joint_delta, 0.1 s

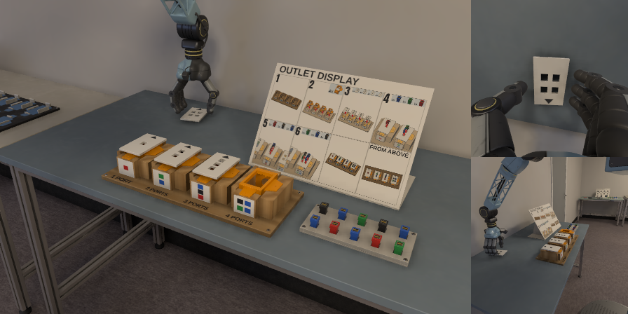R joints -21 91 -3 47 5 42 -99, 844 284 42, -1 0 -100, -45 90 0, 86, tips 0 -56 176, 30 54 178, 0 54 178, -30 54 178. Torso joints 851. Camera -120 -791 577, 66 60 -46, 68 -74 1

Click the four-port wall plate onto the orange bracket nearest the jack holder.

R502515503485500496501501t500499500i500500500m500500500r500500500
